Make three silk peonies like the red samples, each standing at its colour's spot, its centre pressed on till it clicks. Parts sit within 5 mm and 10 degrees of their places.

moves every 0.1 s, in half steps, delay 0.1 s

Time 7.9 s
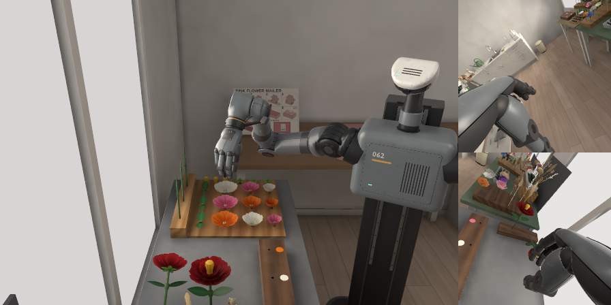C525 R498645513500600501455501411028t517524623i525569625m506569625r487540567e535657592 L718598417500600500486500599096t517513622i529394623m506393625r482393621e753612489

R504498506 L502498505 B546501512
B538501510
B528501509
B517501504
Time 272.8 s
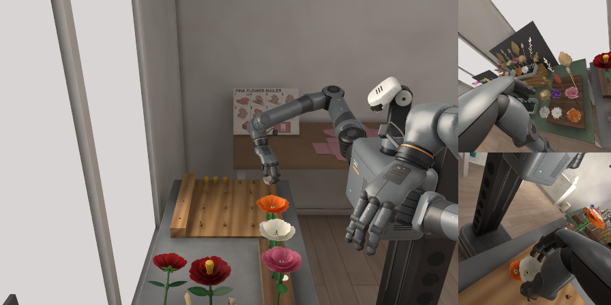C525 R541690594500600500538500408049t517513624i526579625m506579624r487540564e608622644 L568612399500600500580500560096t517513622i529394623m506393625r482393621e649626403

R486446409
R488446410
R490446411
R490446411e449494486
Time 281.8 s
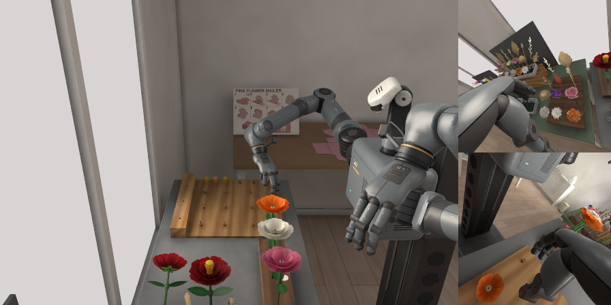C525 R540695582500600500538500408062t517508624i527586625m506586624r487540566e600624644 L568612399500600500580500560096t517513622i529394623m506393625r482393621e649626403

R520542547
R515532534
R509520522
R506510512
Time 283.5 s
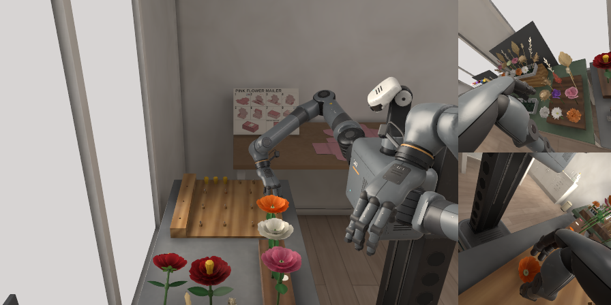C525 R544715592500600500538500408052t517513624i527580625m506582625r487540566e602627645 L568612399500600500580500560096t517513622i529394623m506393625r482393621e649626403

Rt500500499i500498500m500499500
Rm500501500r500500499
Rr500500498
Rt501501500
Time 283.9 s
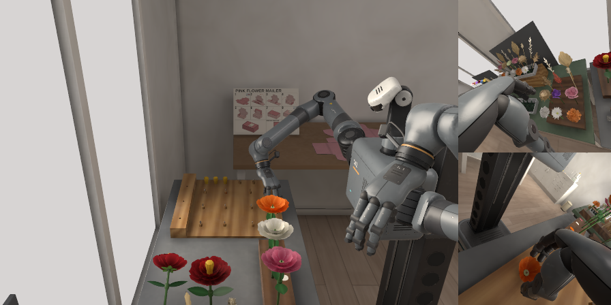C525 R544715592500600500538500408050t516513623i526579625m506580625r487540566e602627645 L568612399500600500580500560096t517513622i529394623m506393625r482393621e649626403

hold
hold
R500488500t500503500i500498499m500498499
R500476500m500498500
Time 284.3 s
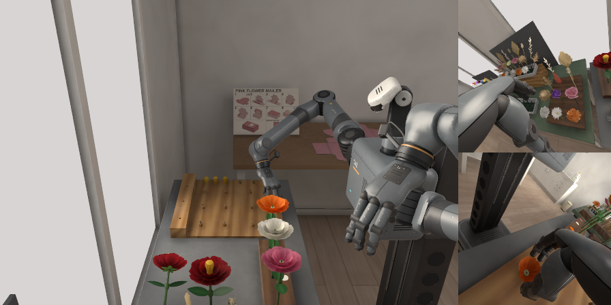C525 R544715592500600500538500408051t517512623i526579625m506581625r487540565e602627645 L568612399500600500580500560096t517513622i529394623m506393625r482393621e649626403

R500464500
R500456496t500502500i500498500
R496452476501500498500
R490448455
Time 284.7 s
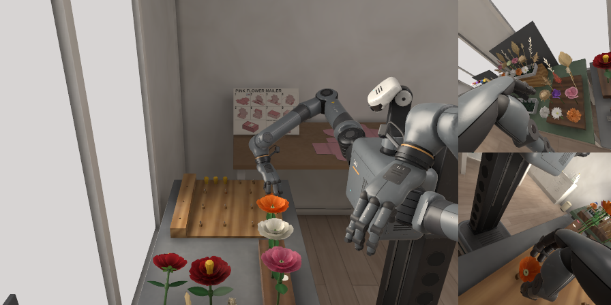C525 R544708592500600500538500408049t517513623i526578624m506579625r487540565e605625645 L568612399500600500580500560096t517513622i529394623m506393625r482393621e649626403

R487442440
R483434430
R483430425e464494492
R484428423e460492490
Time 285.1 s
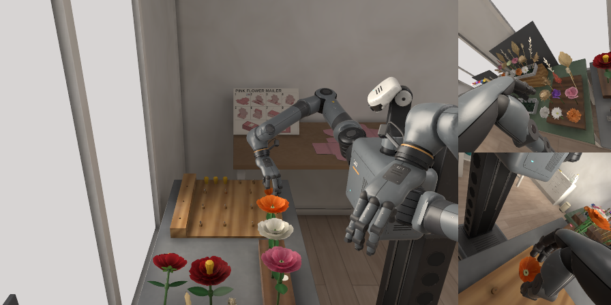C525 R541695580500600501538500408049t517513623i526578625m506579625r487540565e601624644 L568612399500600500580500560096t517513622i529394623m506393625r482393621e649626403

R484428423e456490485
R483430425
R483430425
R485430426
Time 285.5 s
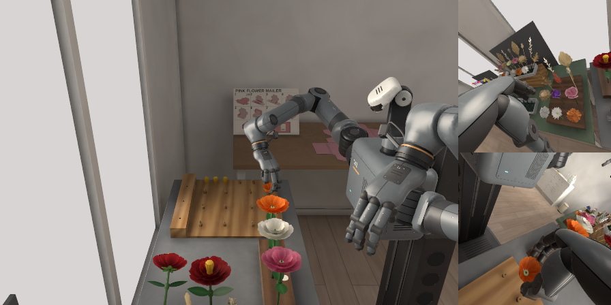C525 R538680563500600501538501407049t517513623i526578625m506579625r487540565e591623641 L568612399500600500580500560096t517513622i529394623m506393625r482393621e649626403

R483430425
R484432423
R482436418e440482458
R482444414e439480451
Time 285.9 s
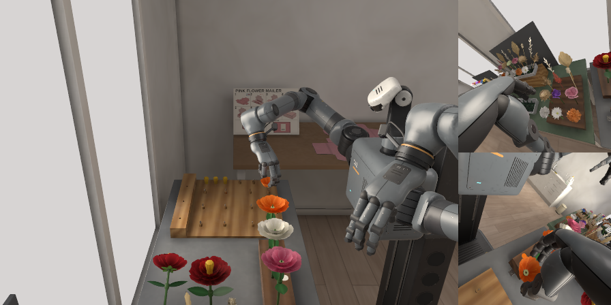C525 R534665547500600501538501408049t517513623i526578625m506579625r487540565e578621634 L568612399500600500580500560096t517513622i529394623m506393625r482393621e649626403

R480458408e438482444
R479470406
R479482410
R483492421
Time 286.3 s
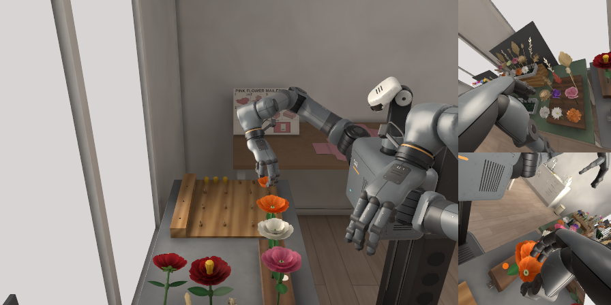C525 R529655525501600502538501408049t517513623i526578625m506579625r487540565e562617618 L568612399500600500580500560096t517513622i529394623m506393625r482393621e649626403

R486500436
R490502451e478494463
R493500468
R496498480
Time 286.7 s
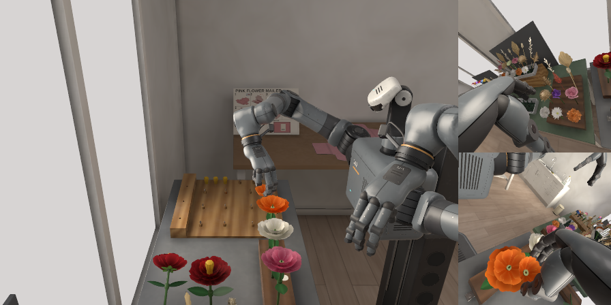C525 R527654512500600501538501407049t517513623i526578625m506579625r487540565e556616609 L568612399500600500580500560096t517513622i529394623m506393625r482393621e649626403

R498500490
hold
hold
hold
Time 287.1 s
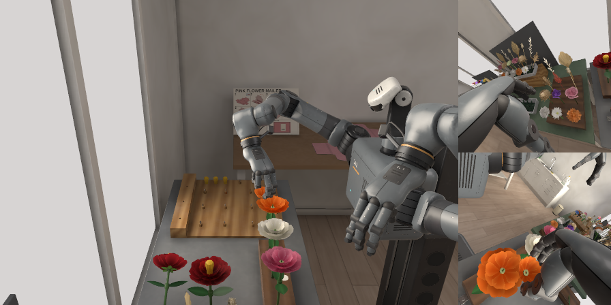C525 R526654510500600501538501407049t517513623i526578625m506579625r487540565e555616608 L568612399500600500580500560096t517513622i529394623m506393625r482393621e649626403

R510506507
R520514514
R532520522
R536522526
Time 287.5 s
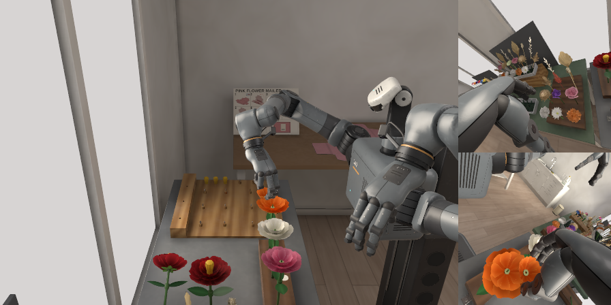C525 R529656512500600501538501407049t517513623i526578625m506579625r487540565e556616610 L568612399500600500580500560096t517513622i529394623m506393625r482393621e649626403

R530520521
R519516511
R510514503
R502510496
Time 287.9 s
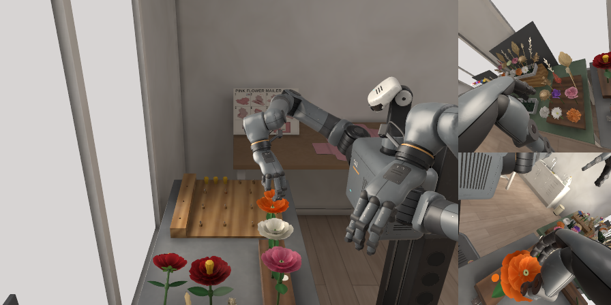C525 R535661516500600501538501407049t517513623i526578625m506579625r487540565e560617616 L568612399500600500580500560096t517513622i529394623m506393625r482393621e649626403

R500508496
R500506496
R500506496
R499506497e500494496
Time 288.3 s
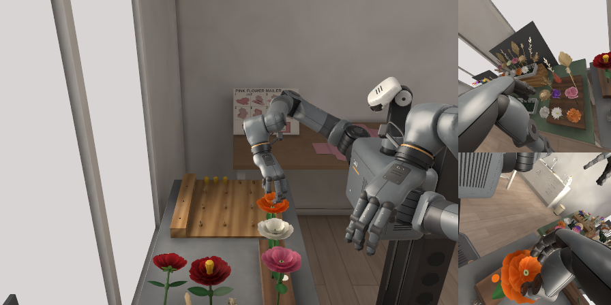C525 R535662515500600501538501407049t517513623i526578625m506579625r487540565e559618616 L568612399500600500580500560096t517513622i529394623m506393625r482393621e649626403

R499504497
R499504497
R499506497
R499506497
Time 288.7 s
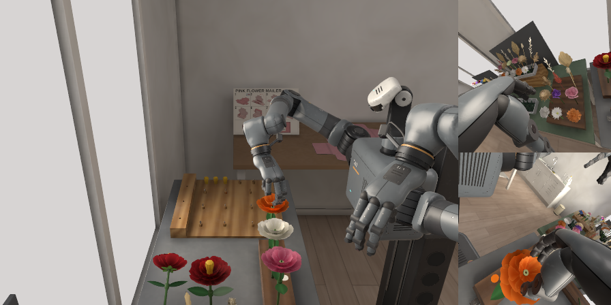C525 R535663514500600501538501407049t517513623i526578625m506579625r487540565e559617615 L568612399500600500580500560096t517513622i529394623m506393625r482393621e649626403

R499506497
R498506499
R498504499
hold
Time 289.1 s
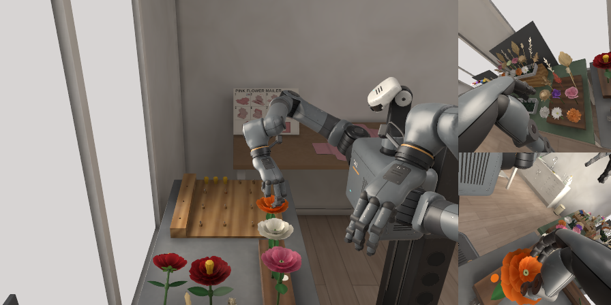C525 R534665513500600501538501407049t517513623i526578625m506579625r487540565e559618615 L568612399500600500580500560096t517513622i529394623m506393625r482393621e649626403

hold
R500504500
R500506500i500499500
R499504502t500501500
R499502502t500499500i500501500m500501500
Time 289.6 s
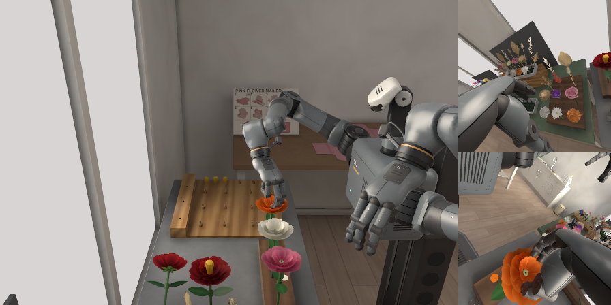C525 R534665513500600501538501407049t516513623i526578625m506579625r487540565e558618615 L568612399500600500580500560096t517513622i529394623m506393625r482393621e649626403

R499500502t500498500i500502500m500502500
R500500500t500497500i500503500m500503500
R500500500t500496500i500503500m500504500
Rt500494500i500505500m500505500
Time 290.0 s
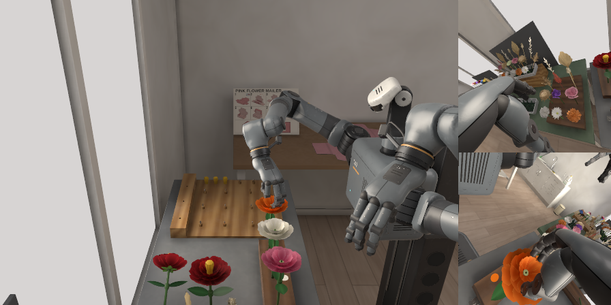C525 R534665514500600501538501407050t516513623i526579625m506580624r487540565e558618615 L568612399500600500580500560096t517513622i529394623m506393625r482393621e649626403

Rt500493500m500505500
Rt500493500i501506500
Rt500493500m500503501
Rt500499500i500501500m500500501
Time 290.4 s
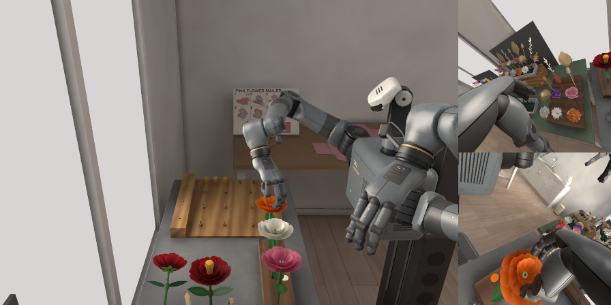C525 R534665514500600501538501407060t516508623i527583625m506585624r487540565e558618615 L568612399500600500580500560096t517513622i529394623m506393625r482393621e649626403

Rt500502500m500499500r500500501
Rt500503500r500500502
hold
hold
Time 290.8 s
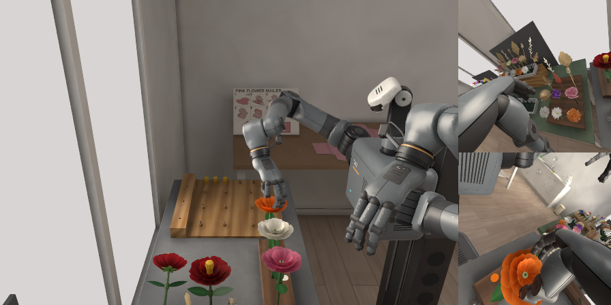C525 R534665514500600501538501407061t516507623i527585625m506585625r487540565e558618615 L568612399500600500580500560096t517513622i529394623m506393625r482393621e649626403

hold
hold
R500488500
R498474504t500503500i500497500m500497500
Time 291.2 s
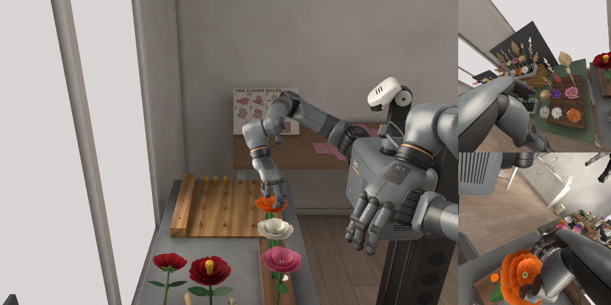C525 R534665514500600501538501407060t516508623i527585625m506585625r487540566e559618615 L568612399500600500580500560096t517513622i529394623m506393625r482393621e649626403

R495470520500502500500t500509500i499491500m500492500
R490474540500504500500t500503500i500496500m500495500
R480484568500506500500t500502500i500499500m500499500r500500499e534498541
R475492590500510500500t500501500i500498500m500498500r500500501e545500550
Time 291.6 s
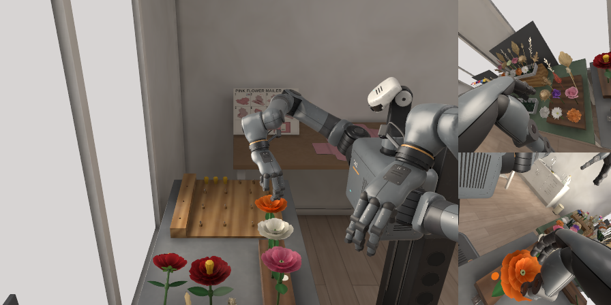C525 R532659519500600501536501407049t516513623i526579625m506579625r487540566e563617620 L568612399500600500580500560096t517513622i529394623m506393625r482393621e649626403

R472502600500514500500t500504500i500495500m500495500e552506554
R471512602501516498500r500500501e554510553
R472524600501516498500t500505500i500496500m500496500e553510546
R473534598502516501500t500504500m500498500
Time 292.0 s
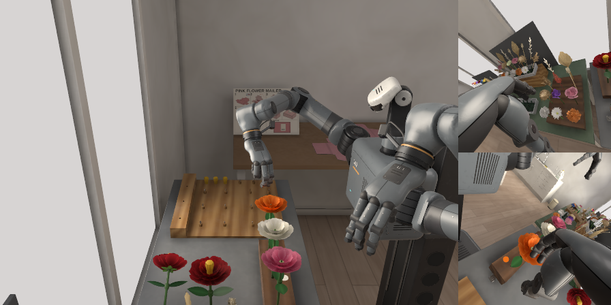C525 R526660540500600500526500403042t516516623i526575625m506575625r487540567e574619631 L568612399500600500580500560096t517513622i529394623m506393625r482393621e649626403

R472540595502516501500t500501500r500500499
R471540597500516500500t500501500i500499500m500498500r500500498
R472540595500518500500m500499500r500500499
R472540595502518501500t500502500i500499500
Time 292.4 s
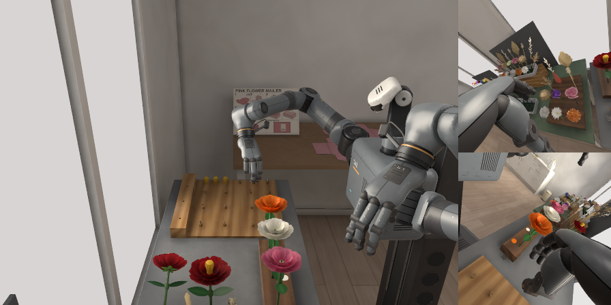C525 R521668558500600500516500401038t517519623i526573625m506573625r487540566e582621637 L568612399500600500580500560096t517513622i529394623m506393625r482393621e649626403

R474540596502516501500m500501500r500500501
R473540593500516500500
R473542593500516500500
R472542595502516501500e517502506
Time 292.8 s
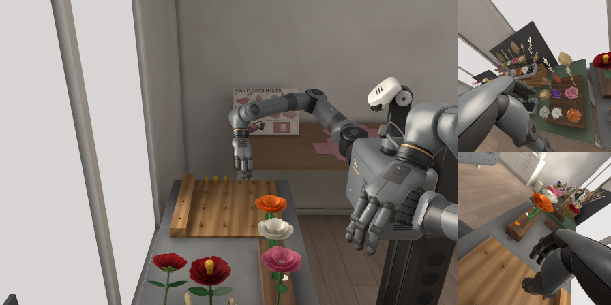C525 R515676579500600500503500400036t517520624i526573625m506573625r487540566e590624641 L568612399500600500580500560096t517513622i529394623m506393625r482393621e649626403

R473540593502516501500
R472538595502516501500
R475540594501516498500
R475540594500516500500
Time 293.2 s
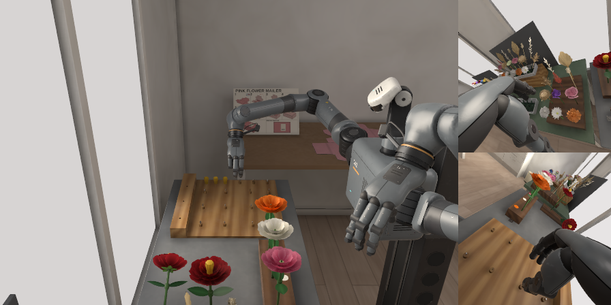C525 R508686602500600500490500401036t517520623i526573625m506573625r487540567e592626642 L568612399500600500580500560096t517513622i529394623m506393625r482393621e649626403

R472542595502518501500
R472540595502518501500
R472540595502516501500
R474538592502514501500e470516492
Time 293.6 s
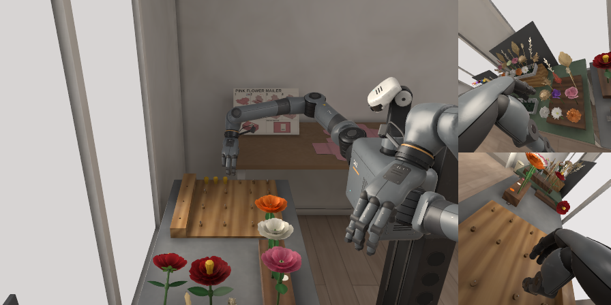C525 R503694620500600500478500402036t517520623i526573625m506573625r487540567e590629642 L568612399500600500580500560096t517513622i529394623m506393625r482393621e649626403

R474536585500510500500
R477532575500508500500
R484528561
R486520547502502501500
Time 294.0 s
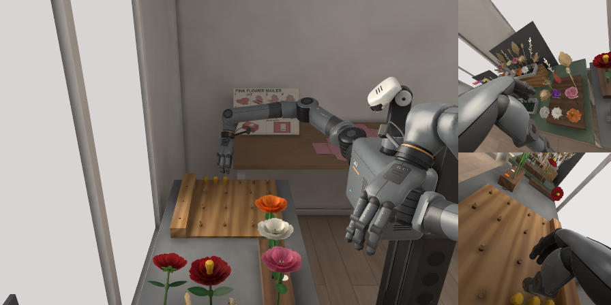C525 R497702638501600500470500405036t517520623i526572625m506573625r487540567e582634640 L568612399500600500580500560096t517513622i529394623m506393625r482393621e649626403

R491512533
R495508520
R498504508
hold
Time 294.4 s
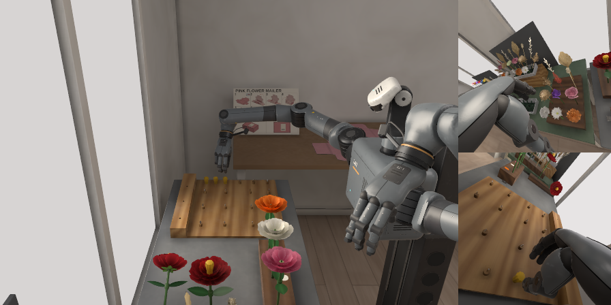C525 R495705646500600500469500405036t517520623i526572625m506573625r487540567e577638637 L568612399500600500580500560096t517513622i529394623m506393625r482393621e649626403

hold
R500510500
R499522502
R500532500
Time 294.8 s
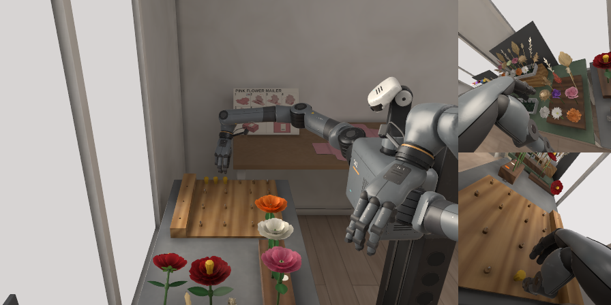C525 R495707647500600500469500405036t517520623i526572625m506573625r487540567e576639637 L568612399500600500580500560096t517513622i529394623m506393625r482393621e649626403

R498536499
R500536500
R500534500t500502500i500497500m500497500
R500526500t500505500i500495500m500495500
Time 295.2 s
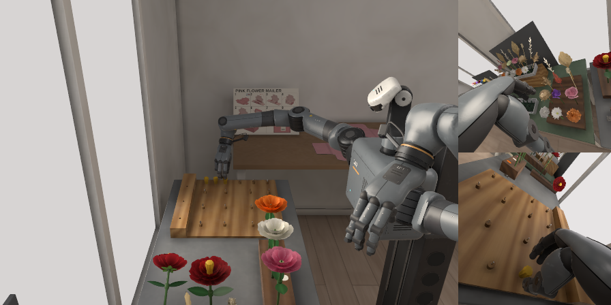C525 R495714647500600500469500405036t517520623i526572625m506573625r487540567e575642636 L568612399500600500580500560096t517513622i529394623m506393625r482393621e649626403

R500518500m500495500
R500508500t500504500i500495500m500495500
Rt500504500i500495500m500495500
Rt500504500i500495500m500495500
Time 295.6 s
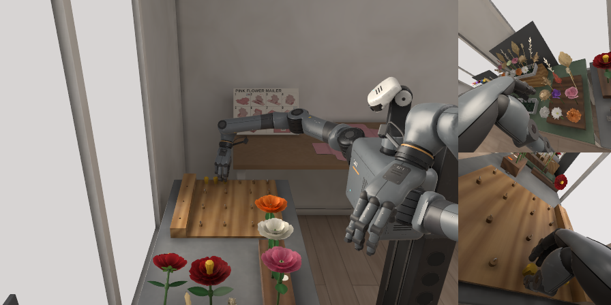C525 R494717647500600500469500405025t517525624i525567625m506567625r487540567e574644636 L568612399500600500580500560096t517513622i529394623m506393625r482393621e649626403

Rt500504500i500495500m500495500
Rt500504500i500495500m500495500
Rt500504500i500495500m500495500
Rt500499500i500500499m500494500
